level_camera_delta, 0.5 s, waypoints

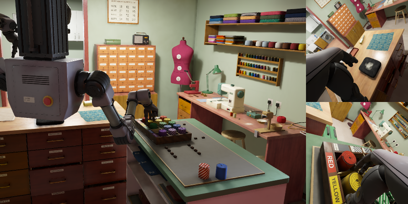R -6 569 1768, 5 100 -2, 37 0 93, 59, tips 15 10 125, 24 83 126, 5 83 125, -12 42 61, -27 39 55. L -808 167 1753, 0 100 0, -17 0 -98, 96, tips 15 12 123, 26 -105 124, 5 -106 125, -16 -106 122, -40 -102 103. Base. Camera 1545, 1 24 97, 100 -3 0

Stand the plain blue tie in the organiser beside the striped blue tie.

R534468494500504500501t500499500i500500500m500501500r500498505l500499504 Lt500500500 B500500500
